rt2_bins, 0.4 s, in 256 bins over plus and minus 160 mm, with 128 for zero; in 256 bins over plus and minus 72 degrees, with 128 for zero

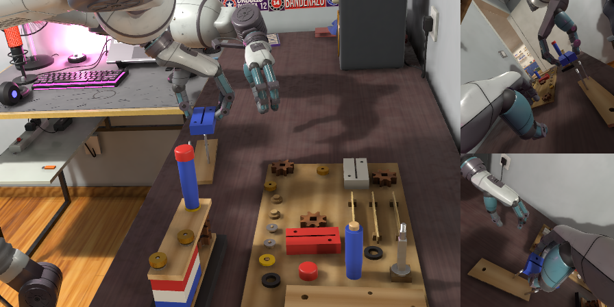R 587 75 155, 0 1 -100, 99 -11 0, 44, tips 22 26 153, 34 90 154, 9 91 154. L 728 206 99, 8 -42 -90, -15 89 -43, 60, tips 21 -18 154, 30 -99 155, 6 -99 154. Base. Camera 666 -1069 634, -2 89 -46, 100 -2 -10

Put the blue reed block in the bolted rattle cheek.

0 118 134 111 127 128 129 191 128 128 128 128 128 128 128 128 128 128 128 128 128 128 128 126 128 128 128 128 128 128 128 128 128 128 128 128
